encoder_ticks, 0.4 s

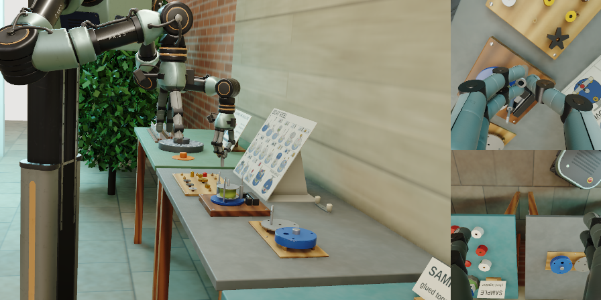R joints 0 54 125 59 -109 -91, 383 -369 349, 3 0 -100, -50 87 -1, 126, tips 0 -75 146, 12 74 147, -12 74 147. L joints -16 38 110 36 -90 -107, 341 387 169, 0 0 -100, 50 87 0, 0, tips 0 8 146, 12 -9 147, -12 -9 147. Torso joints 930. Base. Camera 737 -1466 519, -20 96 -18, 97 22 7
2050,2662,3472,2715,813,1017,126,0,-75,146,12,74,147,-12,74,147,1863,2483,3302,2460,1025,826,0,0,8,146,12,-9,147,-12,-9,147,930,0,0,2048

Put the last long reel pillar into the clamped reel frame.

2049,2664,3472,2716,815,1017,126,0,-75,146,12,74,147,-12,74,147,1970,2187,3322,2189,857,738,0,0,3,143,12,-3,145,-12,-6,146,930,0,0,2048
